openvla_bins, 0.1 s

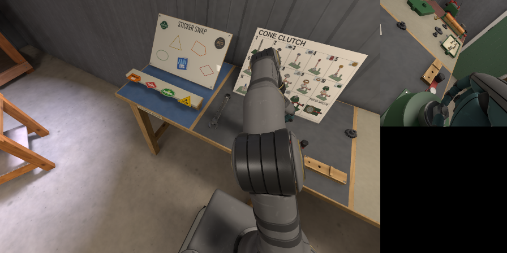R 293 -24 578, 0 55 84, 81 49 -33, 8, tips 15 25 90, 16 52 92, 5 38 53. Base. Camera 1460, 0 -55 -83

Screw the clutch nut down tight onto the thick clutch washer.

128 128 128 128 131 132 0 128 128 128 128 128 128 128 128 128 128 128 128
